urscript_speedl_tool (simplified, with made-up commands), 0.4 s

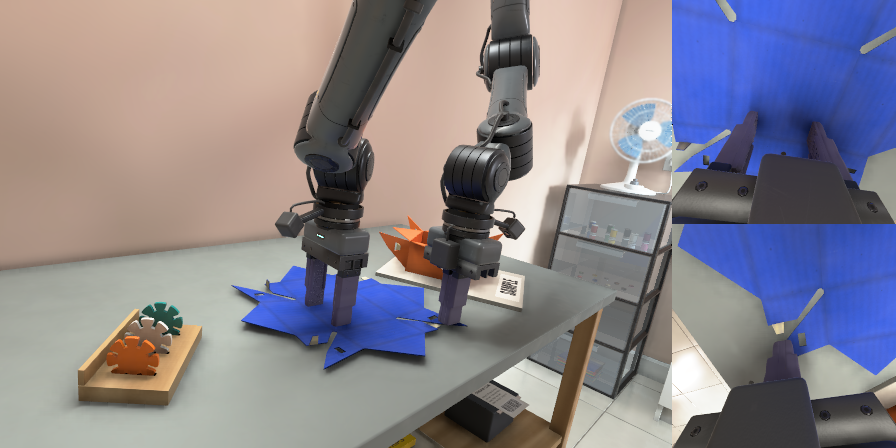R 195 251 581, 0 100 0, -56 0 83, 0. L 16 257 579, 0 100 0, 58 0 -81, 60. Base. Camera 270, 2 23 97, 99 -11 0

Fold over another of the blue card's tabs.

right: speedl(in_tool([0.021, 0.002, 0.012, 0.00, 0.00, 0.00]), a=5)
right: rq_move(255)
left: speedl(in_tool([0.000, 0.000, 0.000, 0.00, 0.00, 0.00]), a=5)
left: rq_move(93)
set_base([0.000, 0.000, 0.000])
